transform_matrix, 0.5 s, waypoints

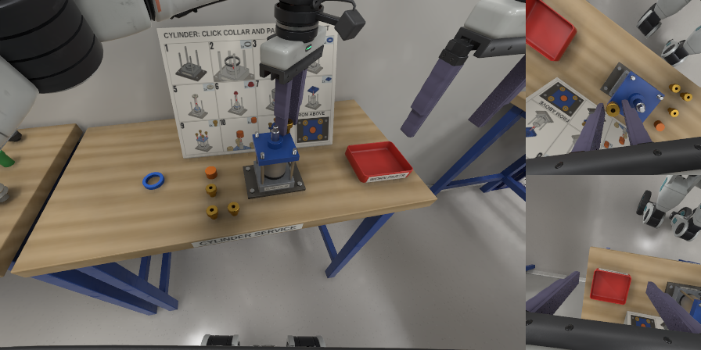R 455 -313 197, 0 0 -100, -21 98 0, 128. L 524 -47 143, 0 0 -100, -81 59 0, 34. Base. Head 0 50. Camera 147 1 423, 64 1 -77, 1 -100 0
right matrix: -0.978 -0.209 -0.004 0.455 -0.209 0.978 0.002 -0.313 0.003 0.003 -1.000 0.197; gripper: 0.128
left matrix: -0.585 -0.811 -0.001 0.524 -0.811 0.585 0.001 -0.047 0.000 0.001 -1.000 0.143; gripper: 0.034
base: 0.000 0.000 0.000
head: 0.009 0.878

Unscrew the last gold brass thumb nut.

left matrix: -0.954 -0.301 -0.001 0.524 -0.301 0.954 0.001 -0.047 0.001 0.001 -1.000 0.143; gripper: 0.000
